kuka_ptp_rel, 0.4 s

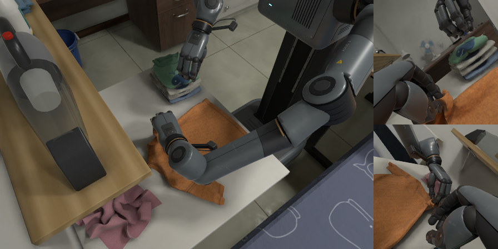R joints 106 76 -137 144 -2 -43 113, 443 -75 882, 18 9 -98, 87 45 21, 9, tips 17 34 123, 25 59 125, 6 59 124, -14 60 121. L joints 70 34 -102 47 3 67 62, 606 6 812, -10 -50 -86, 14 85 -51, 0, tips 17 -44 121, 24 -58 124, 6 -57 124, -13 -54 121. Torso joints 584. Base. Camera 827 426 1496, -33 -47 -82, -81 58 0

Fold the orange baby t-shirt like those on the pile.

R: PTP_REL {A1 -0.03, A2 0.08, A3 -0.03, A4 0.01, A5 -0.07, A6 0.04, A7 -0.01}
R: GRIP(8.3)
L: PTP_REL {A1 -3.68, A2 2.02, A3 3.38, A4 -0.08, A5 3.37, A6 3.57, A7 -2.98}
